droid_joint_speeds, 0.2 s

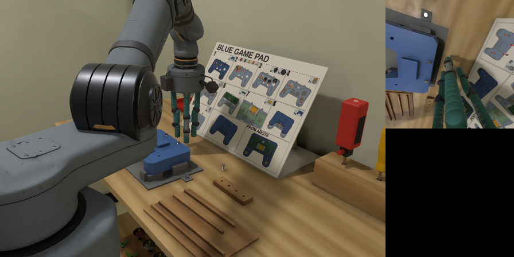R joints 6 -31 56 68 -18 66 -123, 643 179 51, 0 1 -100, 78 63 0, 38. Torso joints 695. Base. Camera -113 -379 486, 75 53 -41, 58 -82 0

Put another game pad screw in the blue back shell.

[0.01, -0.01, 0.11, 0.00, 0.05, -0.14, 0.05, 0.85, 0.000, 0.000, 0.000, 0.00]
